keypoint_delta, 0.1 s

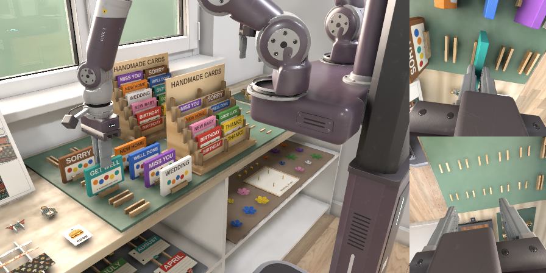R 174 268 1297, 0 100 0, -76 0 65, 70. L -252 427 786, -2 100 -3, 76 0 -65, 11. Base. Camera 1289, 0 42 91, 100 -1 0

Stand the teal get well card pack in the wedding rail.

R500500500501500500501500500 L500459500491500508508500494 B500500500
